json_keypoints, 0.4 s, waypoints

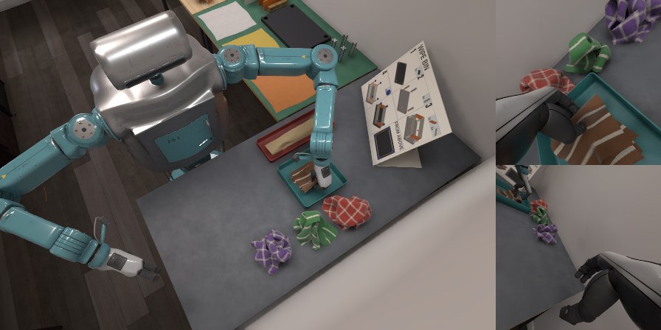R 475 -297 933, 14 10 -98, 80 57 18, 59, tips 15 10 124, 21 84 125, 4 84 125. L 479 348 801, -31 -1 -95, -95 -1 31, 0, tips 16 -45 121, 21 -60 124, 4 -59 124. Base. Camera 719 -42 1781, -40 19 -90, 52 86 -5
{"right": {"points": [457.5, -309.1, 1050.7, 442.8, -319.5, 925.6, 506.5, -274.2, 939.5], "thumb": [14.8, 9.7, 124.4], "index": [21.5, 84.0, 125.1], "middle": [3.8, 84.0, 125.3]}, "left": {"points": [516.5, 348.3, 915.5, 470.0, 347.6, 804.4, 489.0, 347.7, 798.3], "thumb": [15.7, -44.5, 120.9], "index": [21.2, -59.5, 123.9], "middle": [4.0, -59.1, 123.9]}, "base": [0.0, 0.0, 0.000]}

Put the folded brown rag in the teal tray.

{"right": {"points": [457.7, -309.1, 1050.9, 442.9, -319.5, 925.8, 506.6, -274.2, 939.7], "thumb": [14.9, 9.5, 124.4], "index": [21.5, 83.5, 125.1], "middle": [3.8, 84.1, 125.3]}, "left": {"points": [514.9, 348.4, 914.3, 471.3, 347.7, 802.1, 490.5, 347.8, 796.4], "thumb": [16.7, -52.5, 117.9], "index": [20.2, -51.5, 121.9], "middle": [4.0, -56.1, 122.9]}, "base": [-0.1, 0.0, 0.000]}
